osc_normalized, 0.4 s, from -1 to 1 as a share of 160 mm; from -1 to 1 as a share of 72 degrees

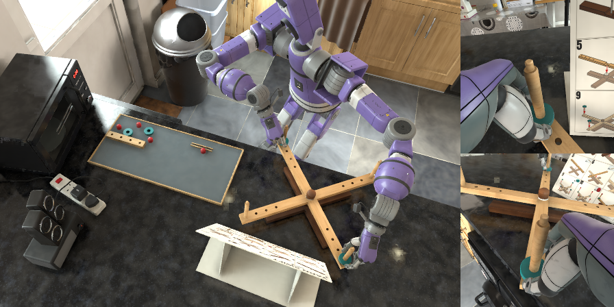R 311 175 101, -36 22 -90, 52 86 0, 23, tips 16 20 124, 15 71 126, 7 45 63, -10 43 55. L 491 664 100, 33 -26 -91, -63 -77 0, 23, tips 16 -20 124, 15 -71 125, 7 -45 63, -10 -44 56. Base. Camera 1072 738 1345, -37 -43 -82, -77 64 1

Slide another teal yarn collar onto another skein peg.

[0.000, 0.000, -0.051, 0.000, 0.000, 0.000, 0.83, 0.000, 0.000, 0.000, 0.000, 0.000, 0.000, 0.000, 0.000, 0.000, 0.000, 0.000, 0.000, -0.001, -0.002, -0.056, 0.000, 0.000, 0.000, 0.84, 0.000, 0.000, 0.000, 0.000, 0.000, 0.000, 0.000, 0.000, 0.000, 0.000, 0.000, 0.000, 0.000, 0.000, 0.000]
